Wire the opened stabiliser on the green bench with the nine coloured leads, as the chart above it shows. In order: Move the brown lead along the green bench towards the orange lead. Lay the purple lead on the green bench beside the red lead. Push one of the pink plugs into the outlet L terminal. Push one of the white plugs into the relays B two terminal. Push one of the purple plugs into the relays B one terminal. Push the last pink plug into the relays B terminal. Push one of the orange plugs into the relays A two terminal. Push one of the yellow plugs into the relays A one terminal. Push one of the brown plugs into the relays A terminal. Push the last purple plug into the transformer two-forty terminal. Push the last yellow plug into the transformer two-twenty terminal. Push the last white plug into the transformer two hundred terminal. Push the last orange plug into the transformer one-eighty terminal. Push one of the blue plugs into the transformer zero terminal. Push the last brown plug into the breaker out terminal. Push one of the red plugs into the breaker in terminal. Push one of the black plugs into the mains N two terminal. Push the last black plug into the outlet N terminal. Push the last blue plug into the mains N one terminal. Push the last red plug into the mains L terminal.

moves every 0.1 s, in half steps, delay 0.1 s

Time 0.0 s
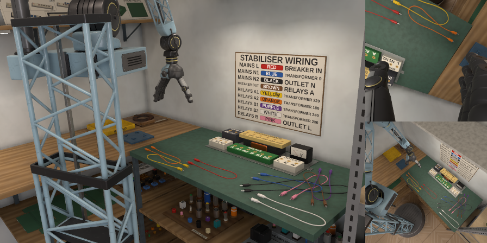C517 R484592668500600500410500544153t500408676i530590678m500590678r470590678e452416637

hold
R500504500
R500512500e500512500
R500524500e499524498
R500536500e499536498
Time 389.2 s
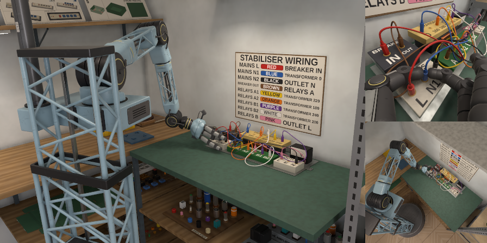C517 R545650673592537486485500401005t500484657i530597676m500512660r470599675e465512658

hold
hold
R498492501
R498488501
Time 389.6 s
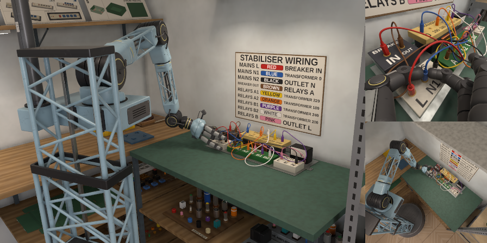C517 R545649673592537486485500401005t500484657i530594676m500512659r470596676e465512658

R497484500
R499484498
R500486500
R500488500
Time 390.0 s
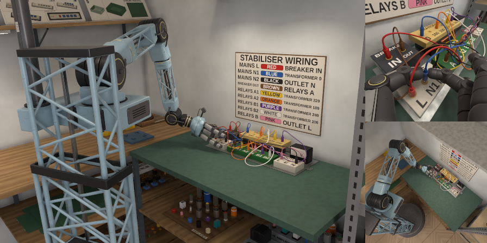C517 R545646673592537486485500401005t500484657i530594676m500512659r470596676e465508657

R499492498
R499494498
hold
hold
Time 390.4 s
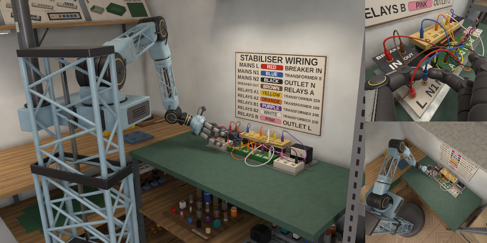C517 R545644673592537486485500401005t500484657i530594676m500512659r470596676e464507657

hold
R501508502
R503516500
R502518499
R500516500
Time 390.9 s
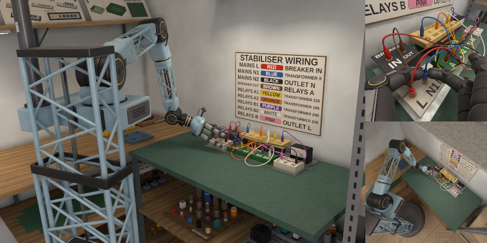C517 R545647673592537486485500401005t500484657i530594676m500512659r470596676e465509657

R500514500
R500516500
R500518500
R500518500
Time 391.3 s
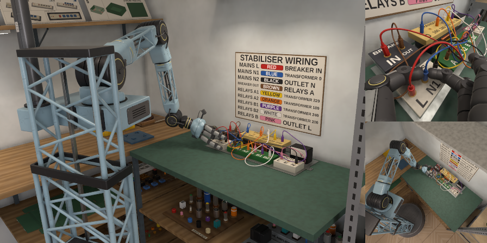C517 R545649673592537486485500401005t500484657i530594676m500512659r470596676e465512658

R499518498
R499518498
R500514500
hold
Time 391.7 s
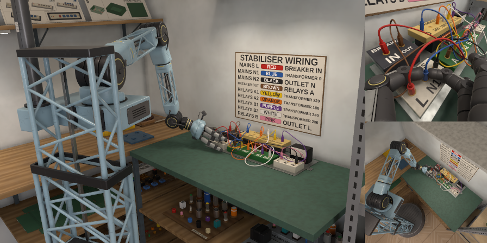C517 R545651673592537486485500401005t500484656i530594676m500512659r470596676e465513658

hold
R499506498
R499500498
R500498500
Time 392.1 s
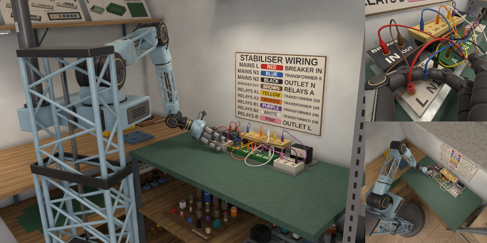C517 R545651673592538486485500401005t500484657i530594676m500512659r470596676e465513658

R500498500
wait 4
R497498500
hold
R498498501
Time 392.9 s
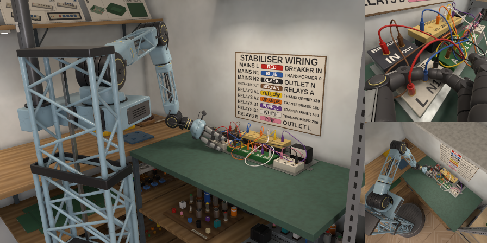C517 R545650673592537486485500401005t500484657i530594676m500512659r470596676e465513658

hold
hold
Rt500512493i500503499m500479487r500502499
Rt500501498i500514493m500495495r500513492
Rt500487502i500521487m500514500r500519489
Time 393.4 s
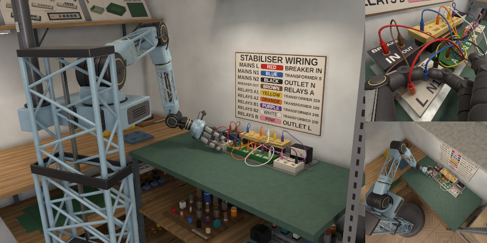C517 R545650673592537486485500401005t500484657i530595676m500512659r470596676e465513658

Rt500482501i500524484m500520500r500524484
Rt500480501i500518487m500522501r500517487
Rt500489500i500511492m500512501r500510491
Rm500504500
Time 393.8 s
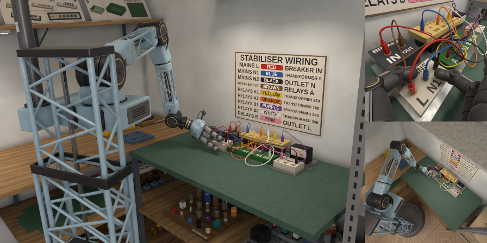C517 R545650673592537486485500401037t500469658i530620661m500529660r470620661e465513658

hold
Rt500500501m500499500
Rr500501500
hold
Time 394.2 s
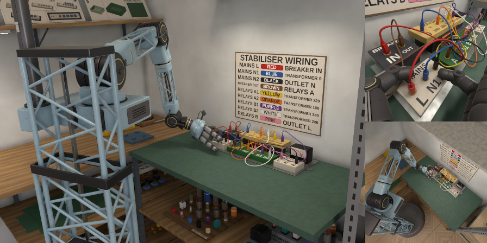C517 R545650673592537486485500401045t500465658i530624658m500533660r470624657e465513658

hold
R494496502e490498503
R489494509
R481494515
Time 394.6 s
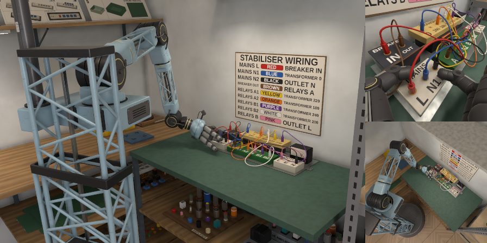C517 R544650673592537486485500401045t500465658i530624658m500533660r470625657e464512658

R475494519
R466494521
R455488520
R442476517
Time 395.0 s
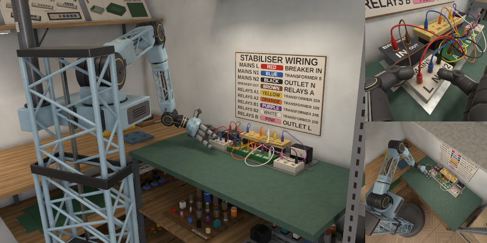C517 R538648677592538486485500401045t500465658i530624658m500532660r470625657e461511659

R436466512
R455474507
R484490502500502500500
R502500499
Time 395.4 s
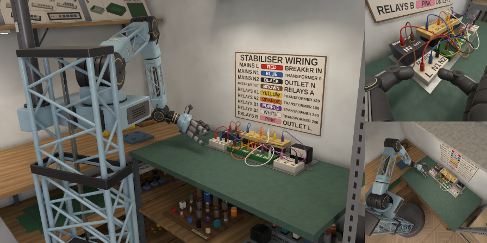C517 R528643679592538486485500401045t500465658i530624658m500532660r470625657e455506659

hold
R499496498m500499500
R497482500t500503499m500495500
R496466501
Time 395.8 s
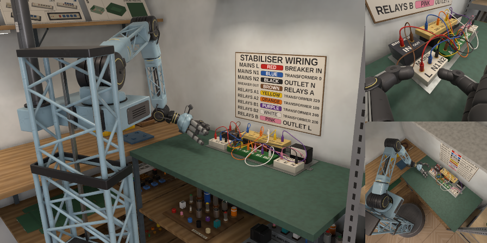C517 R528642679592538486485500401043t500465658i530624658m500531660r470625657e455505659

R496450498501500502500t500504499m500495500
R499444496499502506500t500506500m500495500
R505438491497502510500m500495500
R515438486497504512500m500495500
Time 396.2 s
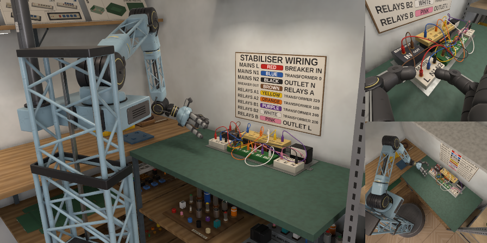C517 R527632679591540485484499401033t500470658i530624658m500526660r470625657e455496656

R523444480498506517500t500503500m500495500
R531450474497508520500t500503500m500495500
R540460470499508521500t500504500m500495500
R544472466497508522500t500504500m500495501
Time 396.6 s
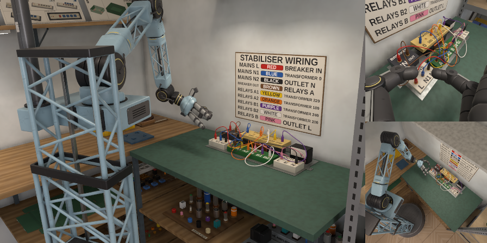C517 R532621674584550481481495402024t500473658i530624658m500520660r470625657e462481647

R549488465497508522500t500504500m500495501
R552502465498510524500t500504500m500495500
R548520468498510524500t500505500m500494500
R544532472499508521500t500505499m500494499
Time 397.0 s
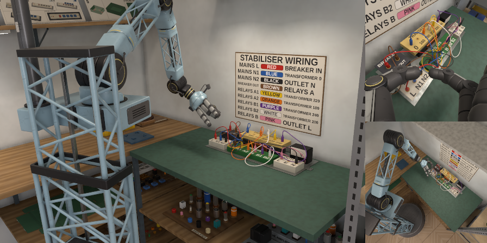C517 R542620667574563475476490403014t500477658i530624658m500514660r470625657e473473638

R536544478499506516500t500505500m500495500
R528550484500504510500t500505500m500495500
R517554487500502507500t500505500m500497500
R511550491t500505500
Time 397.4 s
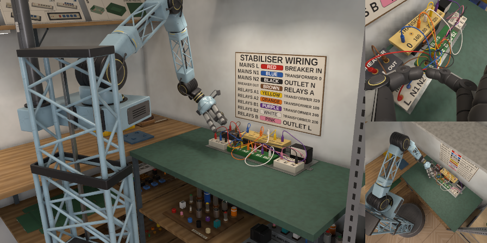C517 R549630662566569471473486405002t500483659i530624658m500508660r470625657e484477635

R505540494t500505499
R502528499500500500500t500505499m500497500
R500516500t500505499m500495500
Rt500505499
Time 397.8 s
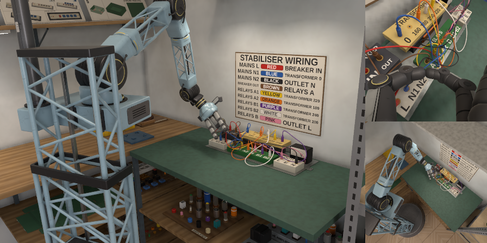C517 R550638662565570471473486405000t500487659i530624658m500507661r470625657e487483637

Rt500506499m500496499
hold
Rt500507498
R500504503t500502498m500496497
R498512507t500506495i500499501m500488493r500498502
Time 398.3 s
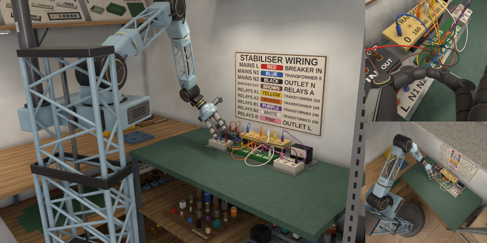C517 R550638662565570471473486405000t500489660i530624658m500508662r470625657e487484638

R497522510t500511491i500496504m500480486r500495505
R499526506t500517488i500492507m500473480r500491507
R500524500i500491507m500473480r500491507
R500518500i500492506r500492506
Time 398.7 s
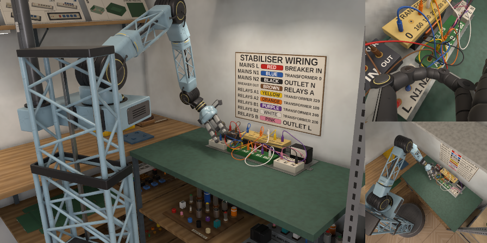C517 R550642663565570471473486405000t500490658i530619662m500507661r470618663e487487639

R500516500i500492506r500492505
R500514500i500492505r500492505
R499512498i500493505r500492505
Ri500496502r500492505
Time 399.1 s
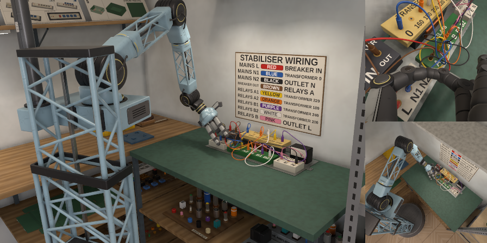C517 R550644663565570471473487405000t500491658i530608670m500507661r470608669e487490640

Ri500496502r500492505
Ri500499500r500492504
Ri500496502
Ri500495502
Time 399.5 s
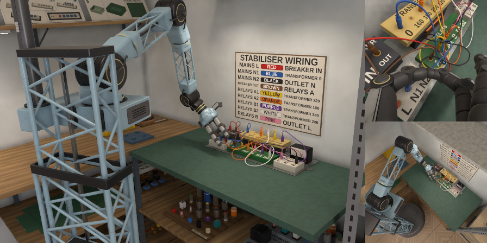C517 R550644663565570472473487405000t500491658i530604672m500507661r470599675e487490640

Ri500495503r500497501
Ri500495502
Ri500496502
Ri500497501m500474481
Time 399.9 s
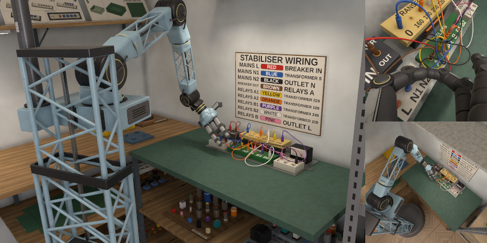C517 R550644663565570472473487405000t500491658i530598675m500507661r470595676e487490640

Ri500497501
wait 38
R498504501
hold
hold
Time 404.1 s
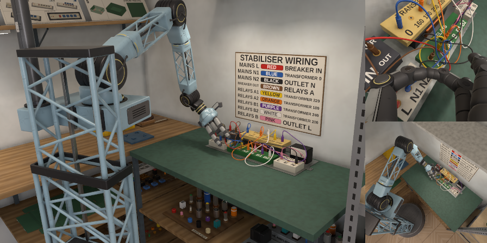C517 R550645663565570471473487405000t500491658i530594676m500507661r470595676e487490640

hold
R497480500
R499452498
R504426492
R511414484
